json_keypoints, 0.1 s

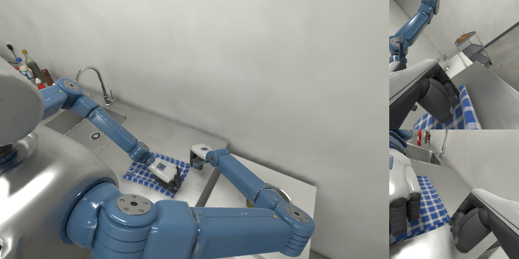R 641 -138 113, -9 21 -97, 67 73 9, 0, tips 30 62 114, 25 68 177, 9 62 106, -14 57 94, -31 55 85. L 465 -108 83, -1 -34 -94, 0 94 -34, 0, tips 30 -63 114, 25 -67 176, 9 -62 105, -15 -58 94, -31 -55 85. Camera -10 -437 1149, 63 29 -72, 45 -89 3
{"right": {"points": [652.6, -162.9, 230.3, 634.7, -145.2, 112.5, 648.1, -130.5, 114.4], "thumb": [30.0, 62.4, 114.0], "index": [24.8, 67.9, 176.8], "middle": [8.9, 61.6, 105.6], "ring": [-14.0, 56.8, 94.1], "little": [-31.4, 54.9, 85.2]}, "left": {"points": [465.6, -66.9, 195.4, 464.7, -98.8, 79.3, 464.8, -117.6, 86.2], "thumb": [30.0, -62.6, 114.0], "index": [24.7, -66.8, 176.4], "middle": [8.6, -61.7, 105.3], "ring": [-14.6, -57.5, 94.4], "little": [-31.2, -54.9, 84.6]}}

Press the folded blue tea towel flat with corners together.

{"right": {"points": [640.6, -151.3, 223.0, 620.7, -135.3, 105.3, 636.1, -122.6, 106.1], "thumb": [29.6, 63.0, 113.9], "index": [24.7, 68.2, 177.0], "middle": [8.8, 61.3, 106.3], "ring": [-14.2, 56.5, 94.5], "little": [-31.5, 55.0, 85.2]}, "left": {"points": [465.6, -66.8, 195.4, 464.8, -98.5, 79.2, 464.9, -117.7, 86.3], "thumb": [30.6, -62.6, 114.3], "index": [23.8, -70.6, 178.0], "ring": [-14.6, -57.6, 94.3], "little": [-31.0, -54.9, 84.5]}}
